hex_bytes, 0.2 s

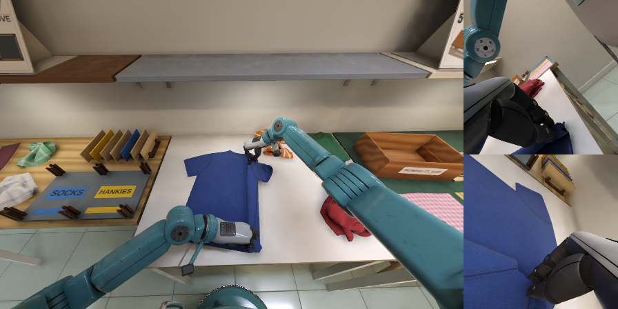R 89 526 478, 2 100 0, -92 2 40, 0, tips 13 36 126, 22 48 125, 5 41 122. L 51 518 131, 41 91 0, -91 41 -6, 0, tips 14 -40 125, 23 -51 126, 3 -51 126. Base. Head -1 46. Camera 1340, 0 72 70, 100 0 0

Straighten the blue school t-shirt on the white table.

7E57DB813800800800FFF800800800800800800800800800800800800800800800FFF800800800800800800800800800800800800800800
